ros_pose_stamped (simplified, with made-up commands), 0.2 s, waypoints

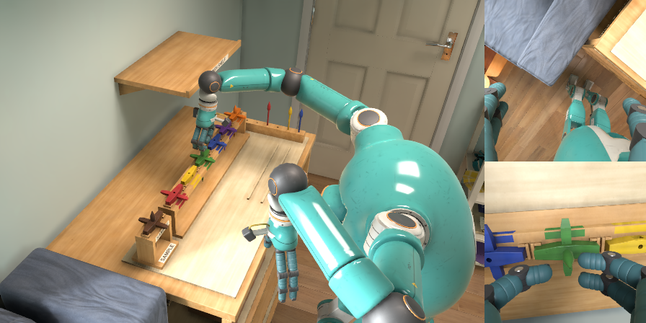R 569 -299 176, 8 5 -100, 24 97 7, 25, tips 0 -22 130, 12 20 130, -12 21 131. L 301 300 292, 0 0 -100, 34 -94 0, 126, tips 0 75 145, 12 -74 147, -12 -74 147. Base. Camera 334 991 1063, 6 -81 -59, -99 -11 4
right_pose: {position: {x: 0.5687, y: -0.2989, z: 0.1762}, orientation: {x: 0.124, y: 0.991, z: 0.031, w: 0.035}}
right_gripper: {position: 0.0252}
right_thumb: {thumb_x: 0.0000, thumb_y: -0.0217, thumb_z: 0.1295}
right_index: {index_x: 0.0115, index_y: 0.0205, index_z: 0.1304}
right_middle: {middle_x: -0.0115, middle_y: 0.0206, middle_z: 0.1310}
left_pose: {position: {x: 0.3009, y: 0.2999, z: 0.2922}, orientation: {x: 0.985, y: 0.172, z: -0.001, w: 0.002}}
left_gripper: {position: 0.1261}
left_thumb: {thumb_x: 0.0000, thumb_y: 0.0751, thumb_z: 0.1454}
left_index: {index_x: 0.0115, index_y: -0.0741, index_z: 0.1465}
left_middle: {middle_x: -0.0115, middle_y: -0.0741, middle_z: 0.1465}
base: {forward: 0.0000, left: 0.0000, turn_left: 0.000}

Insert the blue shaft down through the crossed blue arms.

right_pose: {position: {x: 0.5425, y: -0.3223, z: 0.1983}, orientation: {x: 0.124, y: 0.991, z: 0.030, w: 0.034}}
right_gripper: {position: 0.0257}
right_thumb: {thumb_x: 0.0000, thumb_y: -0.0217, thumb_z: 0.1296}
right_index: {index_x: 0.0115, index_y: 0.0211, index_z: 0.1303}
right_middle: {middle_x: -0.0115, middle_y: 0.0220, middle_z: 0.1310}
left_pose: {position: {x: 0.3008, y: 0.2989, z: 0.2926}, orientation: {x: 0.986, y: 0.169, z: 0.000, w: 0.002}}
base: {forward: 0.0005, left: 0.0004, turn_left: 0.000}
